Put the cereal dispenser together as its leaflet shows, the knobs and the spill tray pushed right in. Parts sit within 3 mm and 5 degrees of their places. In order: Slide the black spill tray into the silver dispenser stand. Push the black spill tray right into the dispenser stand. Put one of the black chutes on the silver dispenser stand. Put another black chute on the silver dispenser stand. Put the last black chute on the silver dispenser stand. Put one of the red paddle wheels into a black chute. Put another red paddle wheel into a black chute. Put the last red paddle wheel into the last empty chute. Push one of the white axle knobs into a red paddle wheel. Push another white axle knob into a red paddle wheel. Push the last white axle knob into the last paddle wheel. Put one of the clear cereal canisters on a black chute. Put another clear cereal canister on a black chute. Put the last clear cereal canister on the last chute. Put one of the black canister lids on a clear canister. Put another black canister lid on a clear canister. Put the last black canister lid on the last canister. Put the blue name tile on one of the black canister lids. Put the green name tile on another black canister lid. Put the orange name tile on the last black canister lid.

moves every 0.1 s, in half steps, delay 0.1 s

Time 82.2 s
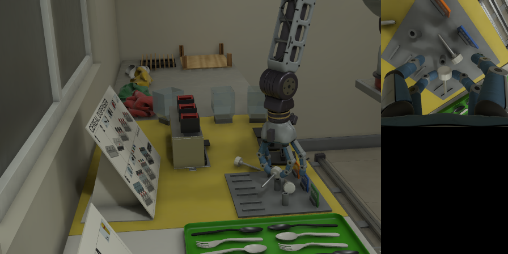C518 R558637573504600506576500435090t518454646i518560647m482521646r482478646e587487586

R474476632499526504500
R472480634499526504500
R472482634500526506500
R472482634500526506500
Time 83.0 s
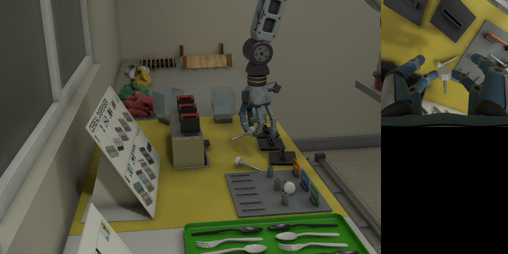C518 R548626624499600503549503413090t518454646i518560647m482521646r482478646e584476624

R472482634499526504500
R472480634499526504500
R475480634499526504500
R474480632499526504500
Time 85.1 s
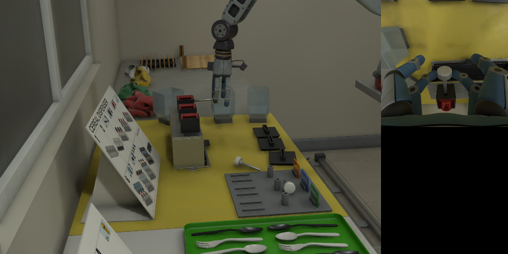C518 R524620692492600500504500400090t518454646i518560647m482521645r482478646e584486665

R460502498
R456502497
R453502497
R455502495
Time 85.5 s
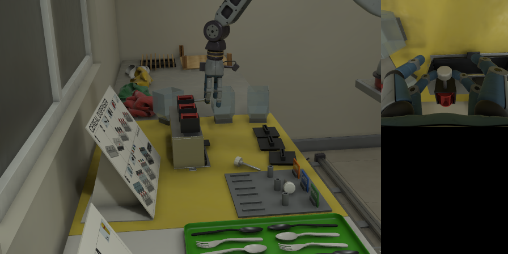C518 R515620691491600500504501400090t518454646i518560647m482521645r482478646e581490664

R463500498
R476500499
R486498500
hold
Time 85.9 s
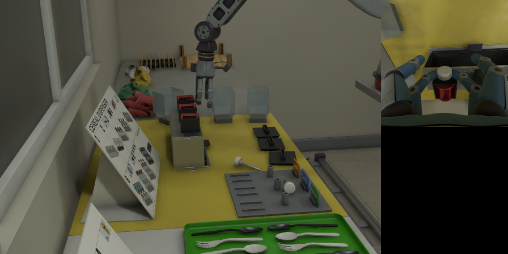C518 R509621691491600500504501400090t518454646i518560647m482521645r482478646e578494663

R500500500
hold
hold
hold
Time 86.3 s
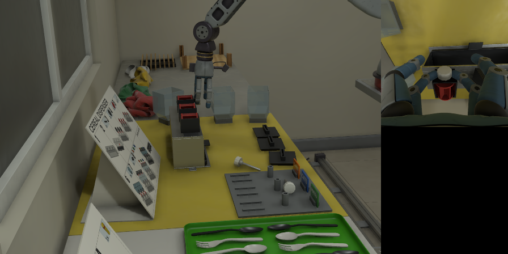C518 R507620691491600500504501400090t518454646i518560647m482521645r482478646e578494663

hold
hold
Rm500506500r500494500
Rm500507500r500493500
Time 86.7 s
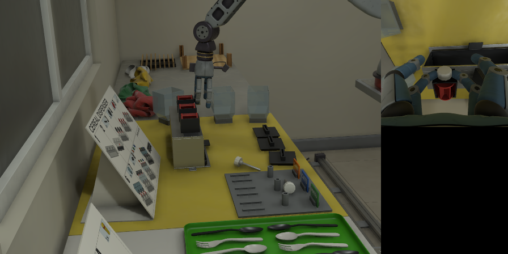C518 R507620691491600500504501400090t518454646i518560647m482521645r482478646e578494663

Rm500507499r500493499
Rm500508500r500492500
hold
Rm500503501r500497501
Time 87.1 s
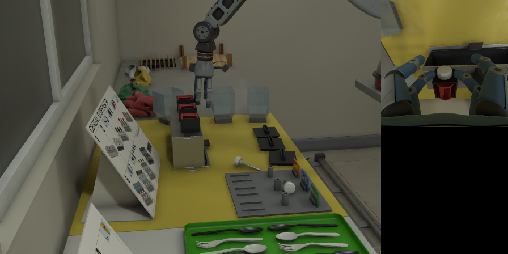C518 R507620691491600500504501400090t518454646i518560647m482528645r482471645e578494663

Rm500501501r500500501
hold
hold
R500478500t500504500i500496500m500498500r500502500
R500452497500504500500t500507500i500493500m500496500r500503500
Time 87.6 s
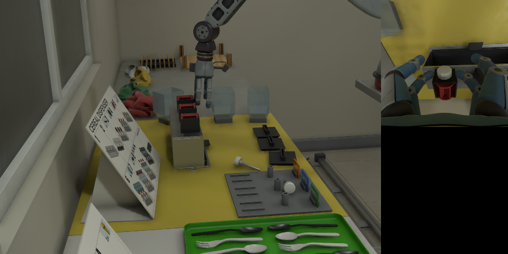C518 R507620691491600500504501400090t518454646i518560647m482532646r482469646e578494663

R504426487497522500500t500510500i500490500
R509422473496544499500t500511500i500489500
R514446456493566499500t500511500i500488500
R517480444491582497500t500505500i500488500
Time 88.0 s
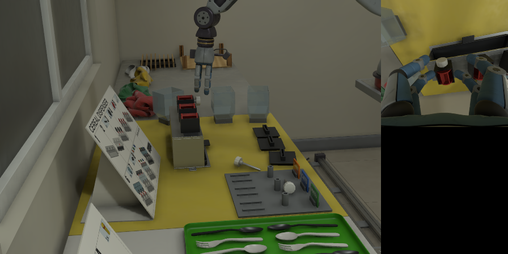C518 R509606687491600501484499401068t518466647i518549646m482528646r482471646e582486660

R518504440491590497500t500504500i500488500
R518508440491594497500t500502500i500488500
R518510440493594499500i500488500
R520510442493594499500t500503500i500497500m500496500r500505500
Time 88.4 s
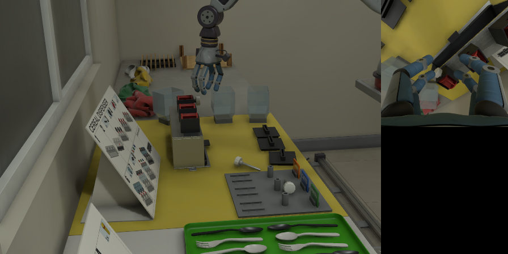C518 R512606675493600500429495430048t518471647i518535647m482528646r482471646e584481654

R520508442493592499500t500507498i500494499m500490498r500511498
R520508442491592497500t500501500i500498500m500501500r500499500
R518508440494594497500t500498500i500497500
R520508439494594497500t500496501r500494501
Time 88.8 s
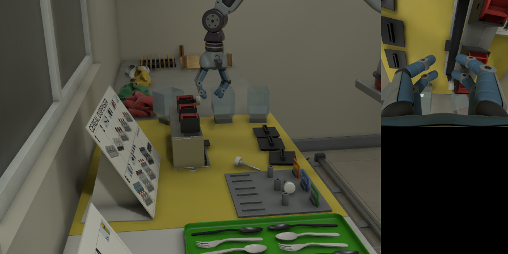C518 R516608663494600500401494487039t518475646i518530646m482524646r482476646e584479648

R520508442494592497500m500503501
R518508443494592497500i500499500
R518510440496594499500
R520510439496594499500
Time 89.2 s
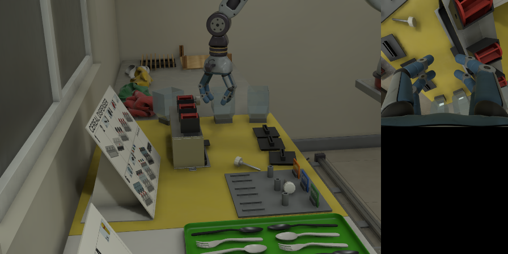C518 R520610651496600500413497549041t518472647i518529646m482528647r482472646e585477642

R521508440496594499500
R520508442496594499500
R520508442497594497500
R518510440497592497500
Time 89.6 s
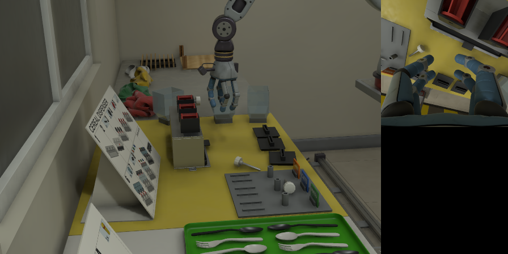C518 R524611641497600500454498589040t518472647i518528646m482528647r482472646e585475635

R518514440497592497500
R518524443499592499500
R518554446499590499500
R517582450499580499500
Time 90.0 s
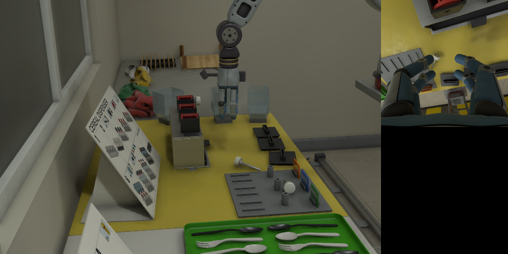C518 R528615627499600501524500597040t518472647i518528646m482528647r482472646e584476628

R512600464499556499500
R507596479499532499500
R501578493
R500552497499504501500
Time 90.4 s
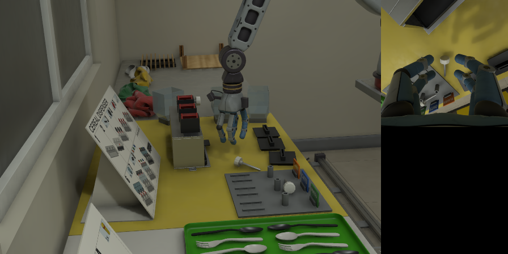C518 R530634621501600500556499583040t518472647i518528646m482528647r482472646e576487623

R500526500
hold
hold
hold
R501516501500502500500
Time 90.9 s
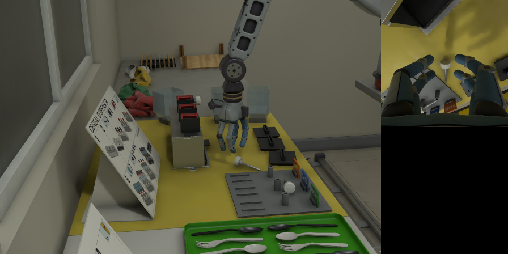C518 R530639621500600500556500583040t518472647i518528646m482528647r482472646e572492623

R503534503500504500500
R504548504500504500500
R503550503501504501500
R501544501
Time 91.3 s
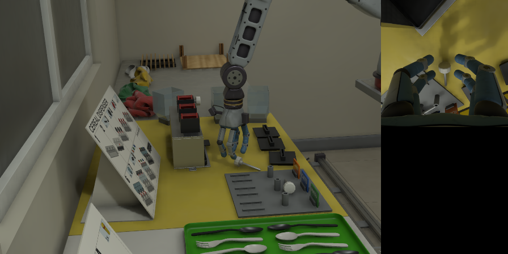C518 R531646621500600500558500581040t518472647i518528646m482528647r482472646e570496623

R501532499
R500514500
R500506500
R500500500
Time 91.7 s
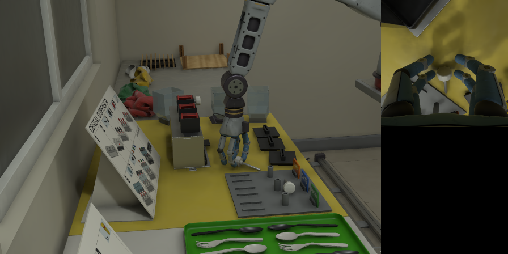C518 R531652621500600500559500581040t518472647i518528646m482528647r482472646e567502623

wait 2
Rm500495502r500505502
Rm500488497r500512497
Rm500488497r500512497
Rm500488496r500512496
Rm500488496r500512496
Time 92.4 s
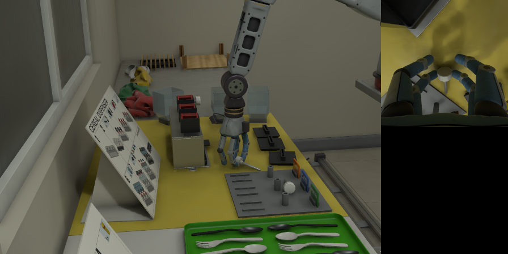C518 R531652621499600500559500581040t518472647i518528646m482522646r482479646e567502623

hold
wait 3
R500476500500498500500
R500454503500492500500
R502442513500468500500
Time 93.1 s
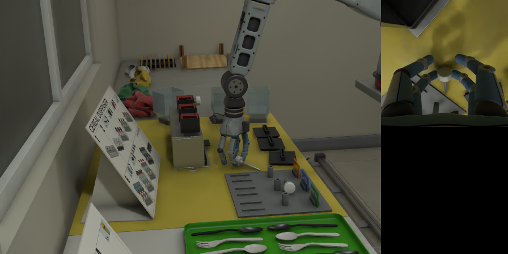C518 R531651621500600500559500581040t518472647i518528646m482521646r482479646e568501623

R503450525501440501500
R504460534501418501500
R505472535501410501500
R504478537503408503500
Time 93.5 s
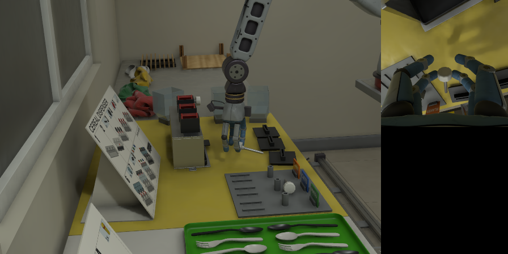C518 R531640626498600500526500597040t518472647i518528646m482521646r482479646e572492626

R505478538502406504500
R505478538503406503500
R505480538504406504500
R505478535506406503500
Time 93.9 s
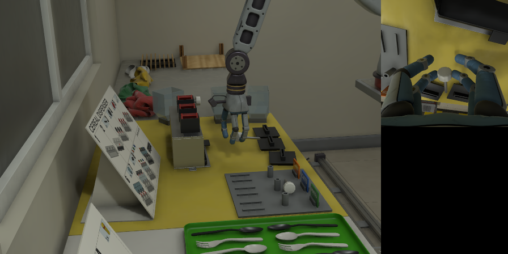C518 R532636633496600500463499593040t518472647i518528646m482521646r482479646e575488631

R507478537506406503500
R504478537506406503500
R505478538507406504500
R505480538507406504500
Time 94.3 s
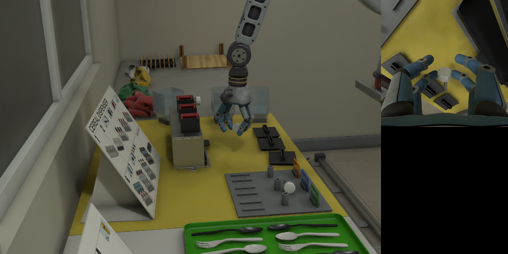C518 R533631640494600500414495551040t518472647i518528646m482521646r482479646e578484636

R507478537507406504500
R505478538509406503500
R505480535510406504500
R504480537510406504500
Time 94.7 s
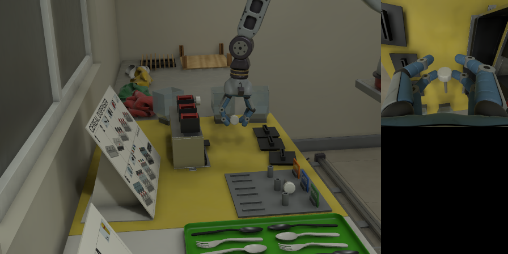C518 R534627648491600499401491488040t518472647i518528646m482521646r482479646e582480641

R504478537510406504500
R505478538511406503500
R507478537513406504500
R507478537513408504500
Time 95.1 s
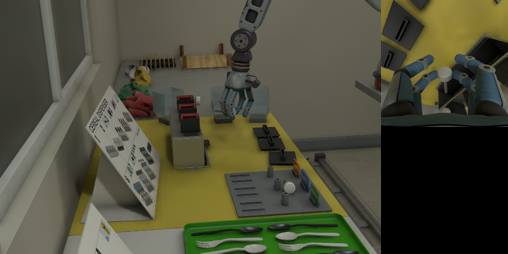C518 R535623655489599499429491430040t518472647i518528646m482521646r482479646e585477646

R505480535513408504500
R498484534511414503500
R489492529511426503500
R478504518507452501500
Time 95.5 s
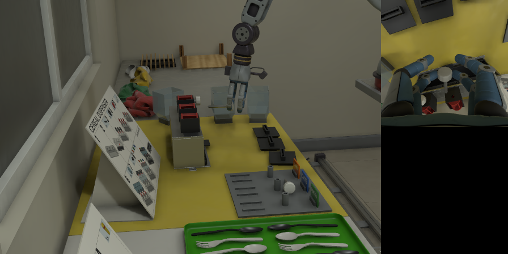C518 R536619662486599499485497401040t518472647i518528646m482521646r482479646e589474650

R472514506504476501500
R479512502501492501500
hold
hold
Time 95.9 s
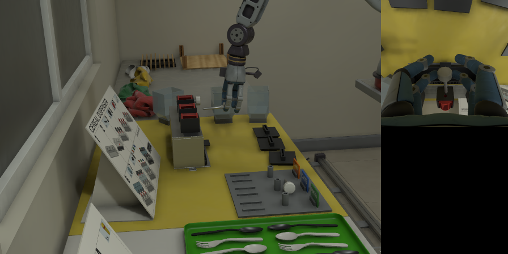C518 R531620665485599499508500400040t518472647i518528646m482521646r482479646e587477651

hold
R484502496500504500500
R472504495499508501500
R466504495499508501500
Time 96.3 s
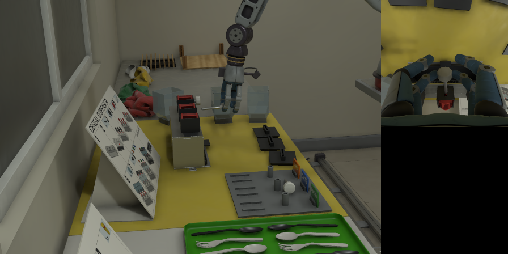C518 R529620664485599499506500400040t518472647i518528646m482521646r482479646e586477651

R470500496
R470502496
R469502498
R460502498
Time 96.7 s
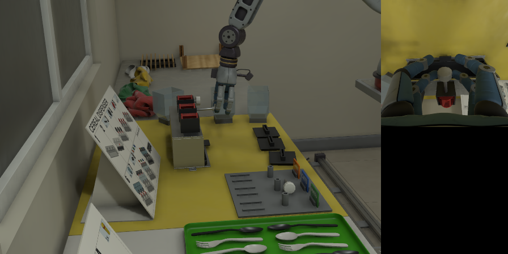C518 R523621664485599499503500400040t518472647i518528646m482521646r482479646e584480650

R456500497
R452500496
R455500495
R462502497
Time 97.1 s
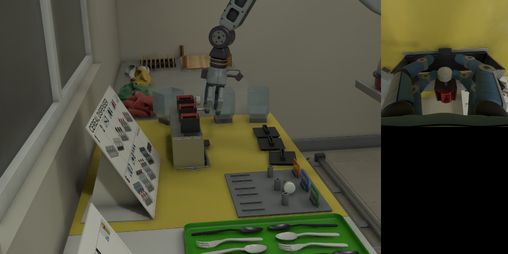C518 R515621663485599499504500400040t518472647i518528646m482521646r482479646e580484649

R474500498
R487498499
hold
hold
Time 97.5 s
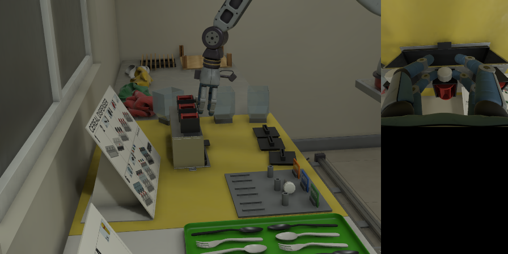C518 R510621663485599499504500400040t518472647i518528646m482521646r482479646e578487649

Rm500508500r500492500
Rm500507500r500493500
Rm500507499r500493499
Rm500507500r500493500
Rm500503501r500496501
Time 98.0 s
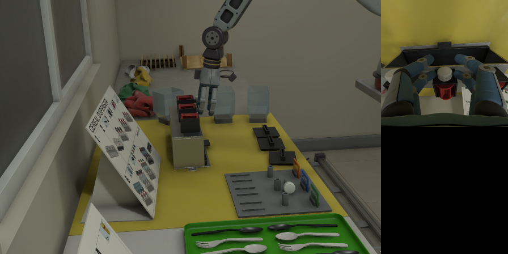C518 R510621663484599499504500400040t518472647i518528646m482528645r482473645e578487649

Rm500501501r500499501
hold
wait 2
R500478500r500499500
R501454496500502500500m500498500r500501500
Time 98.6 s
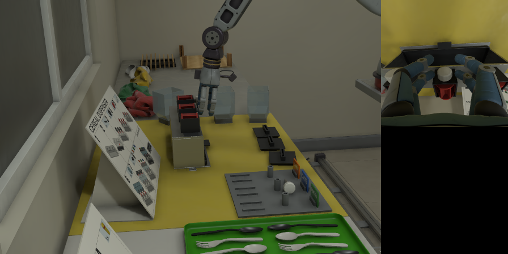C518 R510621663484599499504500400040t518472647i518528646m482530646r482471646e578487649

R511432477499512499500
R523432453497524497500
R541460423493538496500
R551496403491548495500
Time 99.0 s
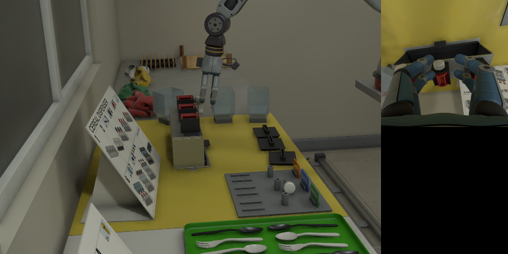C518 R513608657485599500492499400040t518472647i518528646m482528646r482471646e584478645

R557522391491554495500
R557526388494556494500
R558528390494556494500
R558530390493556493500
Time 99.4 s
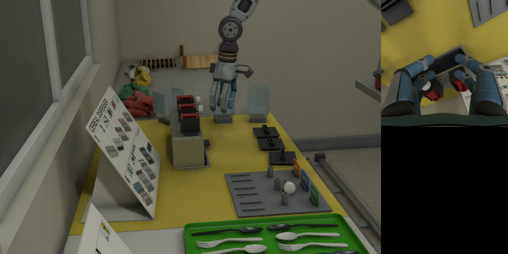C518 R523611638488599500461495408040t518472647i518528646m482528646r482471646e587474634

R558530390491556495500
R557530388493556496500
R558528390496556496500
R558528390494556494500
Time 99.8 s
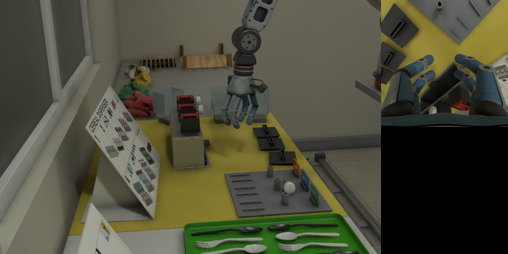C518 R536618613492600500425494434040t518472647i518528646m482528646r482471646e587473620

R558528390494558494500
R558528390496558493500
R558528390497556494500
R555528390497556494500
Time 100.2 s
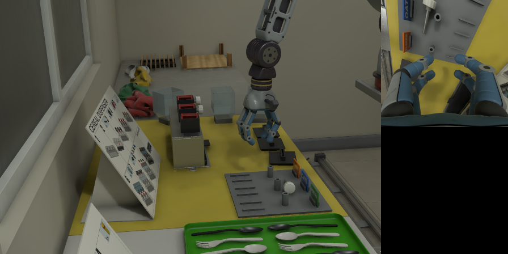C518 R547624590496600500405496468040t518472647i518528646m482528646r482471646e589475605

R558528390496556496500
R557530391497556494500
R551534405498550496500
R541542423498540496500
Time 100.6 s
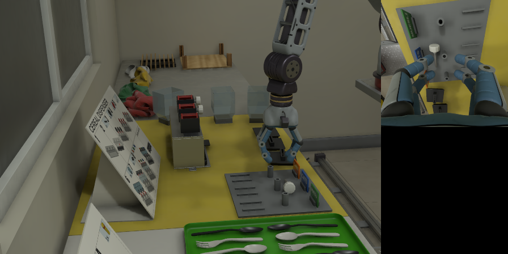C518 R559630568499600501400499506040t518472647i518528646m482528646r482471646e592479589

R524542454499524499500
R509536479499512499500
R503522494
hold
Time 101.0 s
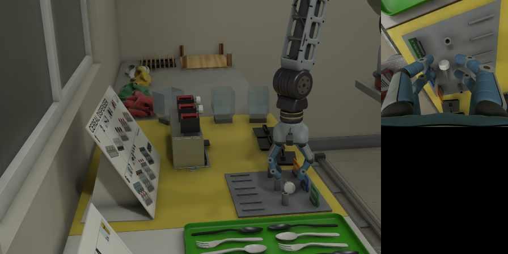C518 R563637560500600500402500522040t518472647i518528646m482528646r482471646e592486579

hold
hold
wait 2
R500516506
R500534508
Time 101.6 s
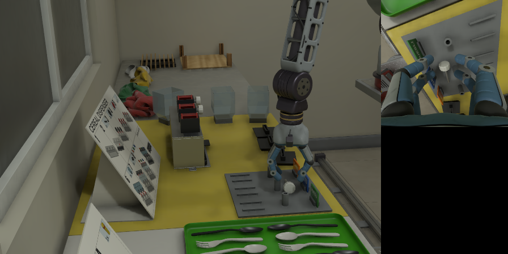C518 R563638560500600500402500521040t518472647i518528646m482528646r482471646e591487579

R500548508
R502548504499502501500
R499542501
R500530500
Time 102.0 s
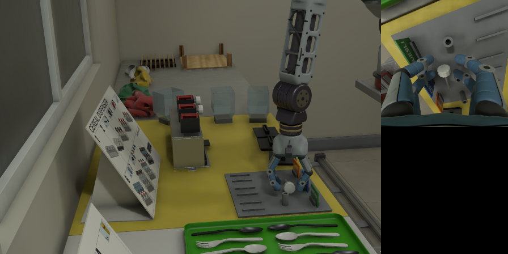C518 R563647561500600500402500522040t518472647i518528646m482528646r482471646e587493577

R500516500
hold
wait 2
Rm500495502r500505502
Rm500488497r500512497
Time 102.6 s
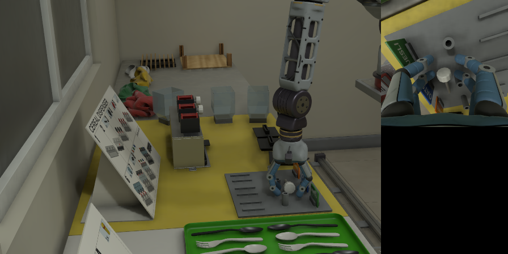C518 R563650561500600500402500522040t518472647i518528646m482528646r482471646e586497576

Rm500488497r500512497
Rm500488496r500512496
Rm500488496r500512496
hold
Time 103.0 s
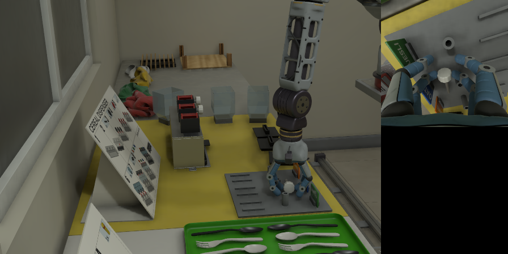C518 R563650561500600500402500522040t518472647i518528646m482521645r482478645e586496576

hold
hold
hold
R499478501
R496456507500494500500
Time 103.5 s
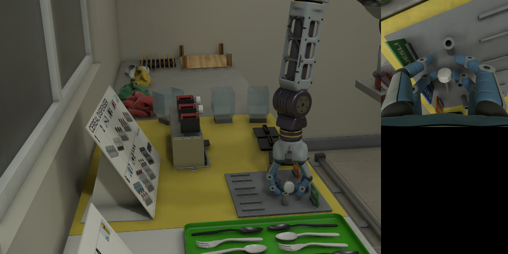C518 R563650561500600500402500522040t518472647i518528646m482521645r482479645e586496576

R488440533501478501500
R479442563503460503500
R470448593502444504500
R464456607503432506500
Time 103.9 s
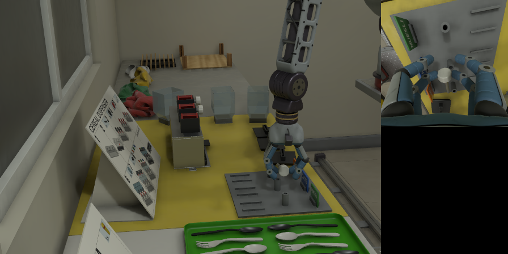C518 R560638570498600500400498503040t518472647i518528646m482521645r482479645e588488583

R462464616504428504500
R465464615506426506500
R462464616506426506500
R463464614506426506500
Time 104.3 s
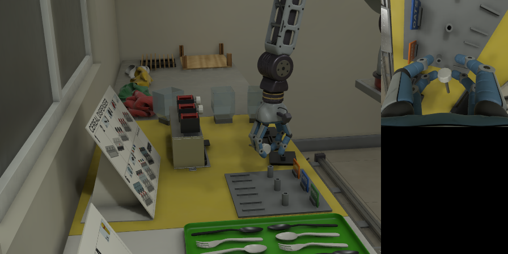C518 R553631593495600500411495455040t518472647i518528646m482521645r482479645e586480600

R462464616507426504500
R462464616509426505500
R462464616510426504500
R462466613510428504500
